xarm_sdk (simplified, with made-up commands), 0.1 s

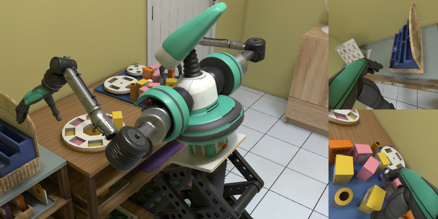R 465 -398 875, 0 0 -100, 83 56 0, 75, tips 15 2 124, 24 92 125, 7 92 125, -10 40 66, -22 39 60. L 359 490 1088, -1 0 -100, -81 -59 1, 96, tips 15 12 123, 21 -106 124, 4 -106 125, -13 -107 122, -28 -104 102. Base. Camera -585 1079 1753, 51 -69 -52, -80 -60 2
right.set_servo_cartesian([464.6, -398.5, 875.5, 179.9, -0.2, 123.8])
right.set_gripper_position(662)
right.move_thumb(15.3, 2.0, 124.3)
right.move_index(23.6, 91.8, 125.3)
right.move_middle(6.5, 91.8, 125.3)
right.move_ring(-10.2, 40.1, 66.0)
right.move_little(-21.7, 38.9, 59.5)
left.set_servo_cartesian([359.3, 489.9, 1087.6, 179.6, 0.4, -54.1])
left.set_gripper_position(850)
left.move_thumb(15.1, 12.0, 123.1)
left.move_index(21.1, -105.7, 124.2)
left.move_middle(4.0, -106.2, 125.3)
left.move_ring(-12.5, -106.9, 121.5)
left.move_little(-28.1, -104.4, 102.2)
base.move(0.0, 0.0, 0.0)

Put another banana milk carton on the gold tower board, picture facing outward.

right.set_servo_cartesian([464.3, -400.5, 870.4, 180.3, 0.0, 123.7])
right.move_thumb(15.3, 2.1, 124.4)
right.move_index(23.6, 92.0, 125.3)
right.move_middle(6.5, 91.7, 125.3)
right.move_ring(-10.3, 40.2, 65.4)
right.move_little(-21.4, 38.8, 59.6)
left.set_servo_cartesian([359.4, 490.3, 1087.5, 179.5, 0.4, -54.1])
base.move(0.2, 0.0, 0.0)
